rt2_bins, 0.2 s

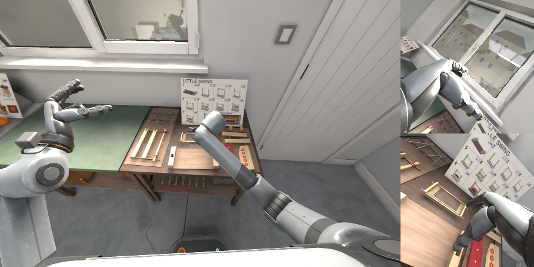R 578 -58 881, -5 1 -100, 100 -7 -5, 96, tips 17 -9 123, 29 103 124, 6 104 125, -13 40 66. L 472 293 1204, 84 -55 -1, -52 -80 -30, 96, tips 17 13 122, 29 -106 124, 6 -107 125, -13 -40 67. Base. Camera 129 -3 1416, 67 -3 -74, -4 -100 0

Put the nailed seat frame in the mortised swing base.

0 151 145 121 128 128 128 11 128 121 127 128 130 128 128 130 127 128 128 129 128 128 128 128 128 128 0 128 128 128 128 128 128 128 128 128 128 128 128 128 128 128
